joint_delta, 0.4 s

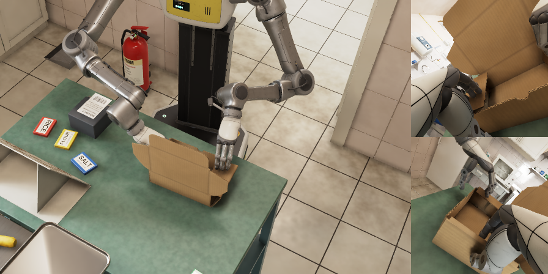R joints 57 28 -59 86 81 -48 -27, 659 58 872, 3 18 -98, 15 97 18, 10, tips 16 32 133, 18 66 134, 7 50 73, -11 45 64. L joints 14 37 -34 120 -7 -73 57, 610 259 893, 33 4 -94, -94 -11 -33, 80, tips 11 -3 134, 25 -99 135, 7 -100 135, -11 -99 131. Torso joints 753. Base. Camera 1778 466 2362, -64 -15 -75, -28 96 5

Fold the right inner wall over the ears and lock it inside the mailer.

R487504512497520510474490t498522494i503482494m500498499r500501499 L503499501488533489498485t500500500i500500500m499527498r500500500 T499 B500500500
